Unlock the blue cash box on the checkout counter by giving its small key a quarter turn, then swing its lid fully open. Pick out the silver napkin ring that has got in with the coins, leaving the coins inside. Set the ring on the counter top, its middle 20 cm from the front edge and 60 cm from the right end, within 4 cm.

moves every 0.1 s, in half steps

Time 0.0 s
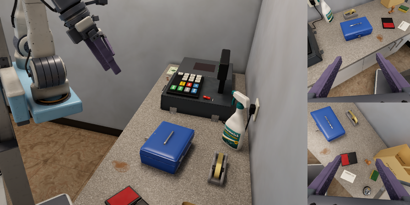C529 R477567408552586500544474414080e404509469 L449605542553567447433494426080e375510544

hold
L504508494498500501500
L514520485496498499492
L527542469491496499500
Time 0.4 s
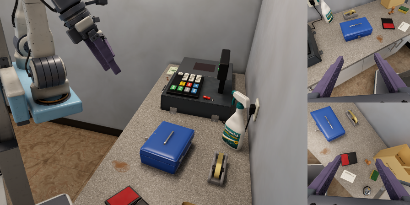C529 R477567408552586500544474414080e404509469 L450607540553566447434493425072e376510545

L541562454487494500494
L552578442485492501500
L555588434485490501494
L557592432485488501500
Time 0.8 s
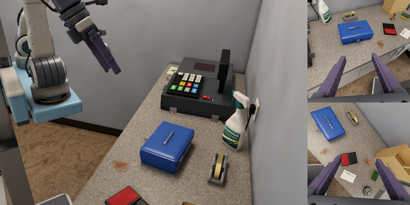C529 R477567408552586500544474414080e404509469 L459620530556561444437486423060e391515550

L559594431485486501494
L559594431485486499500
L558594429487486498494
L558594429486486496500
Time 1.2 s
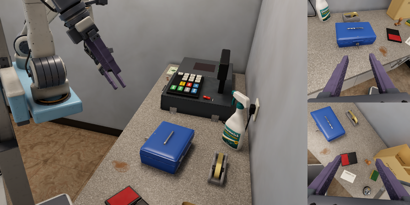C529 R477567408552586500544474414080e404509469 L469637518560556443443479420048e412528550

L558594429488484496494
L556596430488482496500
L554594430490482495494
L552592431491482493500
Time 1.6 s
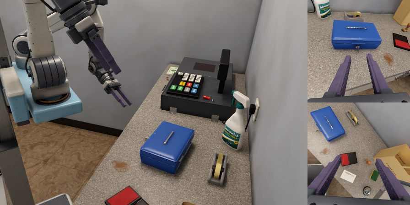C529 R477567408552586500544474414080e404509469 L479654506567551445451474417036e430546542

L551590434491482493500
L544578443493484492500
L533560455494486494500
L519538470
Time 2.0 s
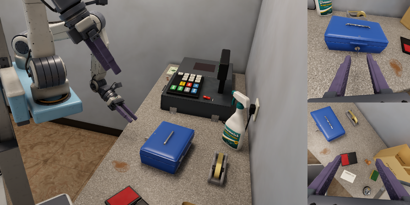C529 R477567408552586500544474414080e404509469 L486667496573546450458473414036e439563529

L510518486497496499497
L504506494499498498497
hold
L500500500500500500500
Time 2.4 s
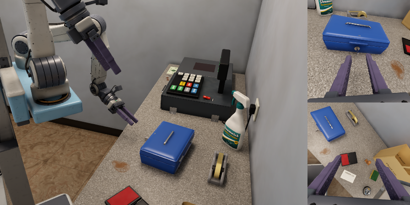C529 R477567408552586500544474414080e404509469 L487668495574545450459473413033e440566526

L500498500
hold
hold
hold
L507510495
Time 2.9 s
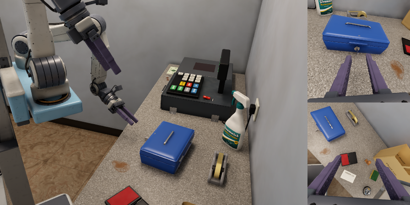C529 R477567408552586500544474414080e404509469 L487668495574545450458472413033e440566527

R500502500 L518524490
R504510505501494497500 L529542481
R510524509504488494496 L539556474
R517540517507480489500 L545558470
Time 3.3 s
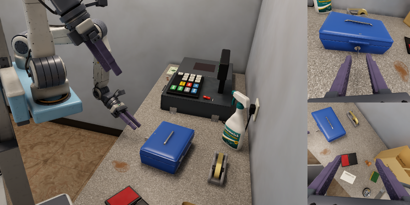C529 R478569409553585503546474415076e405509469 L491674492574545450458472413033e441572524

R521554522509476484497 L545554470
R523562528509472482500 L541542471
R521566529510470480496 L536532475
R522566533508470480500 L533524478
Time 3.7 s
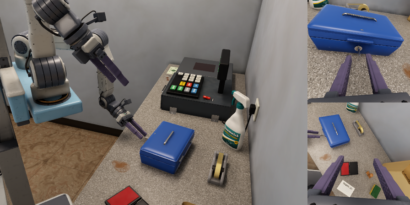C529 R482579413559579516557474422069e408508464 L499682487574545450458472413033e442581520

R520566533508470480497 L526518483500500500467
R521568535508470480500 L518510490
R521570535507470478497
R521570537507472478500
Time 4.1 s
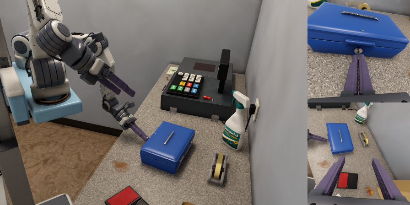C529 R485591419564570531566470432063e414508454 L502684485574545450458472413002e442584519

R519570538507472477497
R518572540507472477500 L500504500493500505500
R519572542504472475496 L499504498486500507500
R518574545503474473500 L499504498473500514500
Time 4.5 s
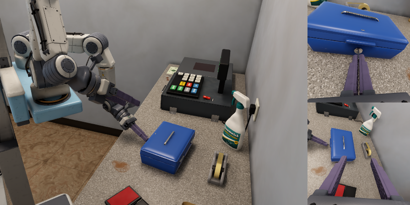C529 R489604426567559545572463442056e422510439 L502684485573544449459469414002e442584520

R518576547502474474497 L499504498466500518500
R516578547501476472500 L499502498460500520500
R516578547501476472496 L499502498459500521500
R514580552500478470500 L497502499459500521500
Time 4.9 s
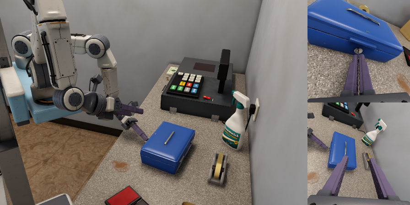C529 R492617434568547556573451452049e434519422 L502684484569540440464447423002e443587525

R513580555498480469497 L497502499459500521500
R512582557496482470500 L497502499459500521500
R510582560495482468500 L497502499459500521500
R510582560493484468500 L497502499459500521500
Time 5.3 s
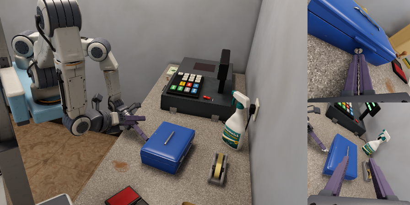C529 R494631444569535564568438461046e448535407 L502684484565532431471426439002e444593529

R509582562493486467500 L497500499459500521500
R507582563491488467500 L497500499460500520500
R506582566490490465500 L497500499461500522500
R504582566488492466500 L497500499462500526500
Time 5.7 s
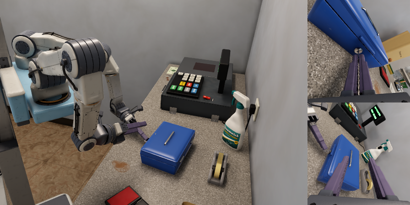C529 R496646455569524568557423469046e463559400 L502684484562522425480411458002e443599532

R502580567488494466500 L497500499464500531500
R500580568486494467500 L497500499468498535500
R500578568486494467500 L497500499470498536500
R500576566486496467500 L497500499471498538500
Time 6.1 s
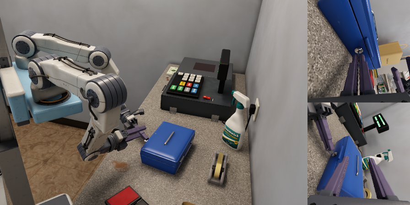C529 R496660467571515569541411477046e474584403 L502684484560516422497403478003e443604534

R499572564486498467500 L498502501473498539500
R496562554488498470500 L498500501478498535500
R495548542490498478500 L500500500485498529500
R496530525494500487500 L500500500490498520500
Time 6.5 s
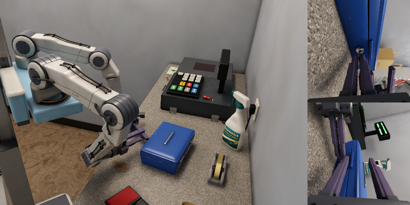C529 R496671477571507570524404485046e481603413 L502684484558515420515401493005e443605535

hold
hold
hold
hold
R512500498498504501500
